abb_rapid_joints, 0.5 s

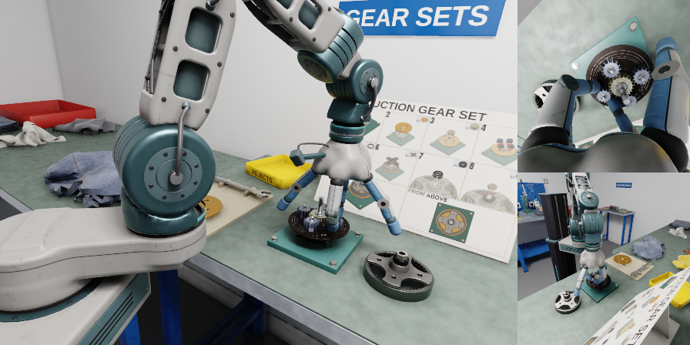R joints 67 -17 9 120 0 50 -39, 333 -399 69, 0 -1 -100, 98 -20 0, 25, tips 0 -21 156, 109 0 150, 0 23 157, -109 0 149. Torso joints 578. Base. Camera -241 -349 371, 92 17 -36, 20 -98 4
MoveAbsJ [66.7,-17.0,8.9,120.3,0.3,50.5,-38.5], vmax, fine, tool0;
g_MoveTo 24.9;
Set_thumb [0.0,-21.4,156.5];
Set_index [109.2,0.0,149.6];
Set_middle [0.0,22.6,157.0];
Set_ring [-109.2,0.0,149.4];
Set_torso [578.5];
Set_base [0.0,0.0,0.0];

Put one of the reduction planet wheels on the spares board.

MoveAbsJ [66.2,-16.5,4.2,116.6,0.4,59.0,-38.6], vmax, fine, tool0;
g_MoveTo 10.2;
Set_thumb [0.0,-12.5,152.4];
Set_index [98.0,0.0,155.9];
Set_middle [0.0,7.6,149.7];
Set_ring [-98.1,0.0,155.8];
